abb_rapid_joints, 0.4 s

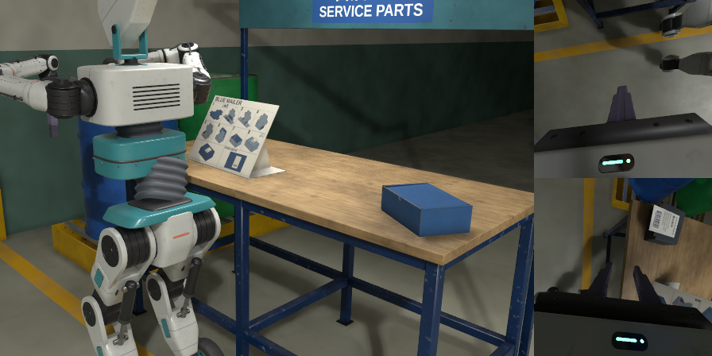R joints 113 34 -109 104 91 -94 67, 482 -222 158, 16 -32 -93, -5 -95 32, 50. L joints 97 22 -87 85 97 -97 -28, 493 84 163, 0 0 -100, -100 1 0, 0. Torso joints 321. Base. Camera -1464 934 542, 68 -68 -26, -71 -71 1
T_ROB_R: MoveAbsJ [112.9,34.2,-108.8,104.0,90.6,-93.9,67.1], vmax, fine, tool0;
T_ROB_R: g_MoveTo 49.6;
T_ROB_L: MoveAbsJ [97.5,22.3,-86.8,84.9,96.5,-96.7,-27.5], vmax, fine, tool0;
T_ROB_L: g_MoveTo 0.0;
Set_torso [320.8];
Set_base [0.0,0.0,0.0];

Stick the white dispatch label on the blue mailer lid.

T_ROB_R: MoveAbsJ [111.3,26.2,-114.2,97.6,81.4,-97.2,67.8], vmax, fine, tool0;
Set_base [0.1,0.0,0.0];
